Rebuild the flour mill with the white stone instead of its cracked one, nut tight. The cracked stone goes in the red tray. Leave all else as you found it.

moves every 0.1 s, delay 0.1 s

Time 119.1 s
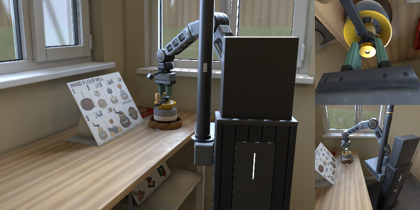C513 R510580671500600500436500577031e559493613

R500500501500558500500
R500500501500558500500
R500500501500557500500
R500500501500557500500
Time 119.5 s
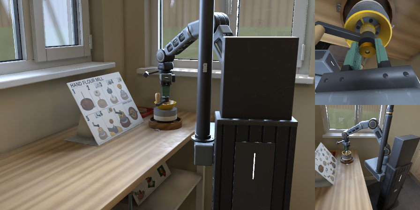C513 R510580671500600500513500599031e559493613

R500500501500558500500
R500500501500558500500
R500500501500558500500
R500500501500558500500
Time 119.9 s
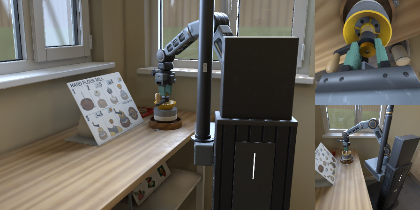C513 R510581671500600500582500557031e559493613

R500500501500558500500
R500500500500557500500
R500500500500557500500
R500500500500557500500
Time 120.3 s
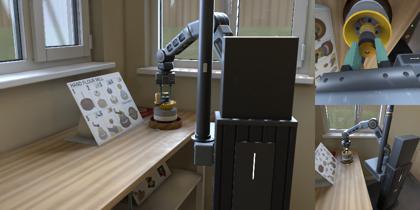C513 R510581671500600500598500478031e559493613

R500500500500558500500
R500500500500557500500
R500500500500557500500
R500500500500558500500
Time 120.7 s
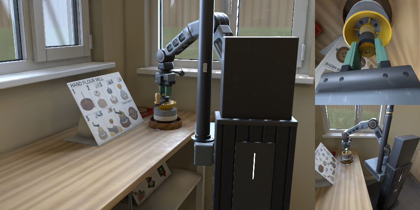C513 R510581671500600500550500413031e559493613

R500500500500558500500
R500500500500558500500
R500500500500557500500
R500500500500553500510
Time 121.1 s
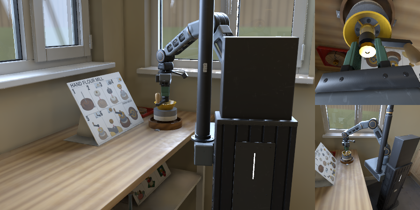C513 R510581671500600500469500405031e559493613

R500500500500534500508
hold
R500500500500502500500
hold
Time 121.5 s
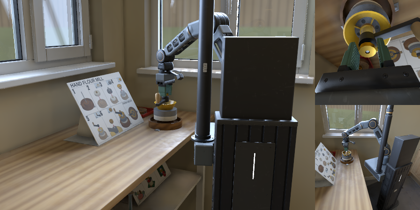C513 R510581671500600500442500419039e559493613

hold
R500500500500477500500
R500500500500454500500
R500500500500443500500
R500500500500442500500
